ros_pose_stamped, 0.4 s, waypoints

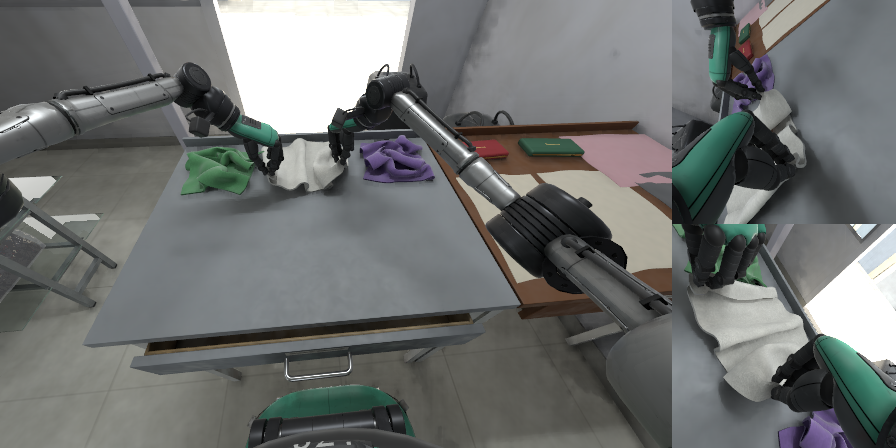R 677 -71 885, 0 0 -100, 81 58 0, 0, tips 15 37 126, 23 53 126, 3 51 127, -13 47 122, -27 49 110. L 634 110 888, 0 0 -100, -14 99 0, 0, tips 13 -37 125, 19 -51 126, 4 -50 127, -12 -47 122, -28 -49 110. Base. Head -5 42. Camera 149 -7 1263, 63 -6 -78, -9 -100 1
right_pose: {position: {x: 0.6775, y: -0.0706, z: 0.8848}, orientation: {x: -0.457, y: -0.889, z: -0.001, w: 0.001}}
right_gripper: {position: 0.0000}
right_thumb: {thumb_x: 0.0154, thumb_y: 0.0374, thumb_z: 0.1258}
right_index: {index_x: 0.0226, index_y: 0.0534, index_z: 0.1263}
right_middle: {middle_x: 0.0033, middle_y: 0.0506, middle_z: 0.1265}
right_ring: {ring_x: -0.0126, ring_y: 0.0473, ring_z: 0.1218}
right_little: {little_x: -0.0273, little_y: 0.0493, little_z: 0.1095}
left_pose: {position: {x: 0.6342, y: 0.1099, z: 0.8885}, orientation: {x: -0.071, y: 0.997, z: 0.000, w: 0.002}}
left_gripper: {position: 0.0000}
left_thumb: {thumb_x: 0.0128, thumb_y: -0.0371, thumb_z: 0.1252}
left_index: {index_x: 0.0186, index_y: -0.0506, index_z: 0.1255}
left_middle: {middle_x: 0.0043, middle_y: -0.0500, middle_z: 0.1266}
left_ring: {ring_x: -0.0124, ring_y: -0.0471, ring_z: 0.1215}
left_little: {little_x: -0.0276, little_y: -0.0489, little_z: 0.1096}
base: {forward: 0.0000, left: 0.0000, turn_left: 0.000}
head: {pan: -0.087, tilt: 0.734}

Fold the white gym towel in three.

right_pose: {position: {x: 0.6723, y: -0.0744, z: 0.8950}, orientation: {x: -0.457, y: -0.889, z: 0.000, w: 0.002}}
right_thumb: {thumb_x: 0.0178, thumb_y: 0.0648, thumb_z: 0.1150}
right_index: {index_x: 0.0201, index_y: 0.0389, index_z: 0.1208}
right_middle: {middle_x: 0.0048, middle_y: 0.0425, middle_z: 0.1228}
right_ring: {ring_x: -0.0126, ring_y: 0.0477, ring_z: 0.1218}
right_little: {little_x: -0.0273, little_y: 0.0492, little_z: 0.1095}
left_pose: {position: {x: 0.6293, y: 0.1134, z: 0.8990}, orientation: {x: -0.071, y: 0.998, z: 0.000, w: 0.001}}
left_thumb: {thumb_x: 0.0172, thumb_y: -0.0640, thumb_z: 0.1145}
left_index: {index_x: 0.0201, index_y: -0.0384, index_z: 0.1206}
left_middle: {middle_x: 0.0049, middle_y: -0.0409, middle_z: 0.1222}
left_ring: {ring_x: -0.0124, ring_y: -0.0475, ring_z: 0.1215}
left_little: {little_x: -0.0275, little_y: -0.0488, little_z: 0.1096}
head: {pan: -0.088, tilt: 0.736}
